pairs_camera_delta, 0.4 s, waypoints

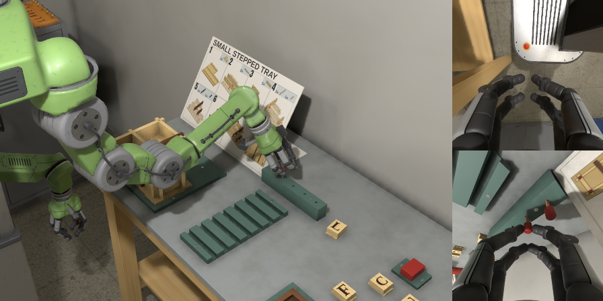R 177 47 1733, 52 71 48, 9 -60 79, 10, tips 19 -12 146, 18 14 146, -18 6 146, -18 -6 146. L -486 252 1891, 0 79 61, -82 35 -45, 9, tips 18 13 147, 18 -12 146, -18 -12 147, -18 13 146. Base. Camera 1980, 0 -79 -61

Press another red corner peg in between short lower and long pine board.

R: position x=-1 y=-38 z=-28 rotation rx=+0.0 ry=-0.2 rz=-0.2 grip=-10 thumb thumb_x=+0 thumb_y=+29 thumb_z=-18 index index_x=+0 index_y=-40 index_z=-27 middle middle_x=+0 middle_y=-39 middle_z=-30 ring ring_x=+0 ring_y=+39 ring_z=-30 | L: rotation rx=+0.0 ry=+0.0 rz=+0.0 grip=+1 thumb thumb_x=+0 thumb_y=+0 thumb_z=+0 index index_x=+0 index_y=+0 index_z=+0 middle middle_x=+0 middle_y=+0 middle_z=+0 ring ring_x=+0 ring_y=+0 ring_z=+1 | base forward=+0 left=+0 turn_left=+0.0
